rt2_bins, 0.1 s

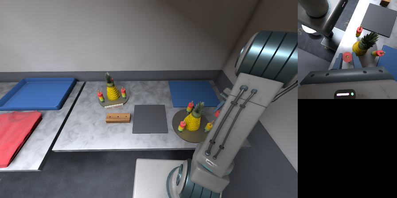R 372 -198 211, -26 43 -86, 86 50 0, 28. Base. Camera 2 153 716, 67 3 -75, 4 -100 0

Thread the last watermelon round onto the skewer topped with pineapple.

0 128 128 122 128 128 128 202 128 128 128
